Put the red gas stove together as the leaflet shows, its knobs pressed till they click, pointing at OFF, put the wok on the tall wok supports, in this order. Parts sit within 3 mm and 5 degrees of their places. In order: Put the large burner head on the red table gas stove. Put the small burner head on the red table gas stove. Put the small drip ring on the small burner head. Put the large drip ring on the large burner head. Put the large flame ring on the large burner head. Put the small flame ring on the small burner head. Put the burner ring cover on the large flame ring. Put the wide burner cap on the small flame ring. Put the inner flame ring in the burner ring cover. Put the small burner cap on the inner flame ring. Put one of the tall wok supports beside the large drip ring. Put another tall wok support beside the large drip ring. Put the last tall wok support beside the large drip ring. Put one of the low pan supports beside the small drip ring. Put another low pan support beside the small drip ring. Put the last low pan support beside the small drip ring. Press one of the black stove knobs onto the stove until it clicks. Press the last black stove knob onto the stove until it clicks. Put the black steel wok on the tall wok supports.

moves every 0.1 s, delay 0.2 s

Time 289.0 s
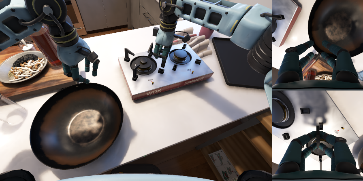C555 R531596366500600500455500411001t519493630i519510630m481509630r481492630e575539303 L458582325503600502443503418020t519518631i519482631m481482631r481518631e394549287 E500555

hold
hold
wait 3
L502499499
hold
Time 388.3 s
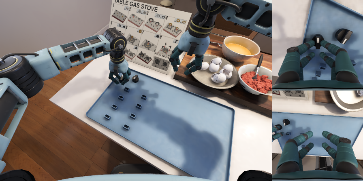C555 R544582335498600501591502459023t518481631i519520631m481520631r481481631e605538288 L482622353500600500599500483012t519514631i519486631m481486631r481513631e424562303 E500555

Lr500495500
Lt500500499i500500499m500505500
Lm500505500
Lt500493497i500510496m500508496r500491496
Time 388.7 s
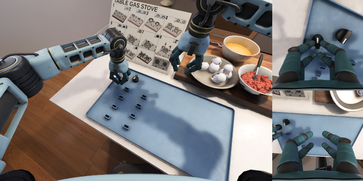C555 R544582335498600501591502459023t518481631i519520631m481520631r481481631e605538288 L482622353500600500599500483011t518513632i519486632m481491631r481506631e424562303 E500555

Lt500480490i500528485m500525484r500474483
Lt500471482i500541470m500538468r500461466
Lt500469479i500543464m500540463r500459461
Lt500471481
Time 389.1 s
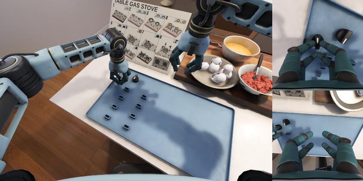C555 R544582335498600501591502459023t518481631i519520631m481520631r481481631e605538288 L482622353500600500599500483007t519511630i519488631m481494630r481505631e424562303 E500555

Lm500539464r500460462
hold
hold
L499490498500499500500
L499478497500497500500
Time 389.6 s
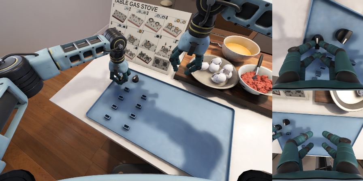C555 R544582335498600501591502459023t518481631i519520631m481520631r481481631e605538288 L482622353500600500599500483005t519509629i519488630m481495630r481504630e424562303 E500555

L498463493500490500500
R498500499 L496453487500484500500
R491503502499500499500 L492448476500478500500
R481506506499500498500 L488449464500475500500
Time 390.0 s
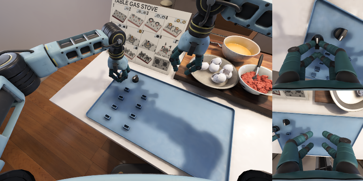C555 R544582335498600501591502459023t518481631i519520631m481520631r481481631e605538287 L482615352500600500599500489005t519509629i519488630m481495630r481504630e423559303 E500555

R469512512 L483456453500473500500
R458516516 L480464444499473500500
R450521520 L479473438499478500500
R444524521500501500500 L478481435498485501500
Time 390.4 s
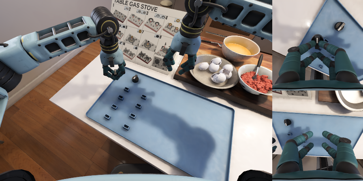C555 R538584338500600500591500459023t518481631i519520631m481520631r481481631e600538291 L478600341500600501599499515005t519509629i519488630m481495630r481504630e415554301 E500555

R442526523501502500500 L479488437498491501500
R442529523501503501500 L481493442498495501500
R443531522501503501500 L484496452
R446534521501504501500 L488498463
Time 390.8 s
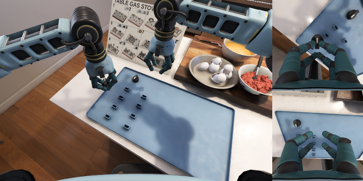C555 R519593346501600499590499457023t518481631i519520631m481520631r481481631e581541302 L471593320500600502595499532005t519509629i519488630m481495630r481504630e401552293 E500555

R452536519 L493499476
R460537516502503501500
R472534511502503500500 L500500494499499500500
R483528506
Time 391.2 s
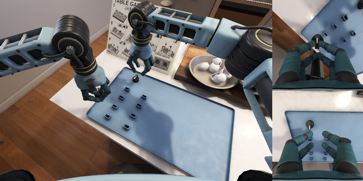C555 R504603352500600498589499455023t518481631i519520631m481520631r481481631e567545306 L468593311500600501594500533005t519509629i519488630m481495630r481504630e397552289 E500555

R492518502 Lt500472482i500543463
hold
R500503499501500501500
hold
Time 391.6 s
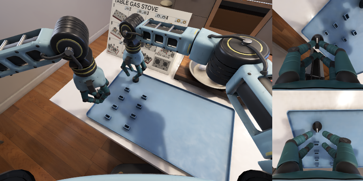C555 R498612354501600499588499452023t518481631i519520631m481520631r481481631e557550306 L468593310500600500594500534005t519509629i519488630m481495630r481504630e396552289 E500555

hold
hold
hold
hold
R501499499
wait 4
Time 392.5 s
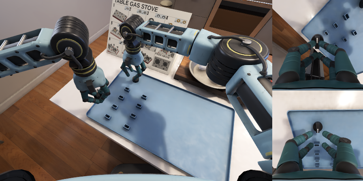C555 R498612355500600500588500453023t518481631i519520631m481520631r481481631e558550306 L468593310500600500594500534005t519509629i519488630m481495630r481504630e396552289 E500555

hold
L502499499
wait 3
R501504499
R501509499
R502515499 Lt500473483i500544462
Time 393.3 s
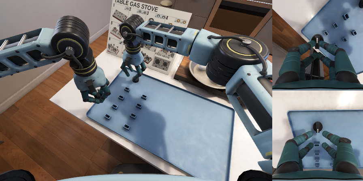C555 R498612355500600500588500453023t518481631i519520631m481520631r481481631e558550306 L468593310500600500594500534005t519509629i519488630m481495630r481504630e396552289 E500555

R502519498
R502520498
R502519498
R501516499
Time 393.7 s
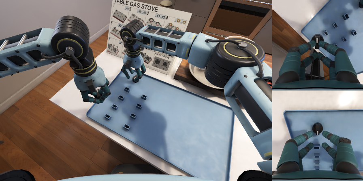C555 R498617355500600500588500453023t518481631i519520631m481520631r481481631e557552306 L468593310500600500594500534005t519509629i519488630m481495630r481504630e396552289 E500555

R501512499
hold
hold
hold
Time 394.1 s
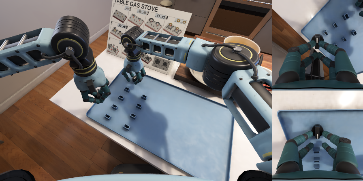C555 R498622355500600500588500453023t518481631i519520631m481520631r481481631e557555306 L468593310500600500594500534005t519509629i519488630m481495630r481504630e396552289 E500555

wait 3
Rt500504500i500496500m500495500r500504500
hold
Ri500496500r500504500
Rt500504500i500496500m500495500r500504500
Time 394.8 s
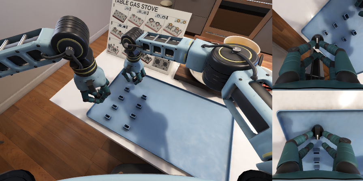C555 R499622355500600500588500453021t518482631i519519631m481519631r481481631e557555306 L468593310500600500594500534005t519509629i519488630m481495630r481504630e396552289 E500555

Rt500504500i500496500m500495500r500504500
Ri500496500r500504500
Rt500504500i500496500m500495500r500504500
Rt500499500i500501500m500495500r500504500
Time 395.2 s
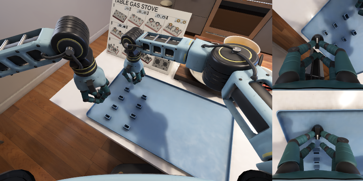C555 R499622355500600500588500453011t518487631i519514631m481513631r481486631e557555306 L468593310500600500594500534005t519509629i519488630m481495630r481504630e396552289 E500555

Ri500501500m500495500r500504500
Rm500495500r500504500 Lt500473484i500544461
Rr500504500
Ri500499500m500499500r500501500
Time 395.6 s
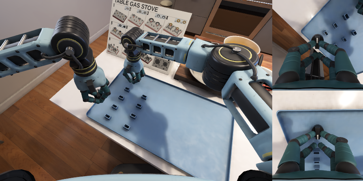C555 R499622355500600500588500453011t518487631i519514631m481508631r481491631e557555306 L468593310500600500594500534005t519509629i519488630m481495630r481504630e396552289 E500555

Rt500513495i500480491m500482490r500518490
Rt500504501i500495500m500498500r500504500
Rt500504499i500493498m500492497r500508497
Rt500515492i500475486m500475484r500525485
Rt500526483i500460470m500461467r500539468
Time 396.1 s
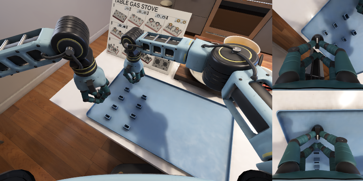C555 R499622355500600500588500453008t518488631i519512631m481505631r481493631e557555306 L468593310500600500594500534005t519509630i519489630m481495630r481504630e396552289 E500555

Rt500529480i500457464m500458460r500542461
Ri500457464
hold
Rt500527482
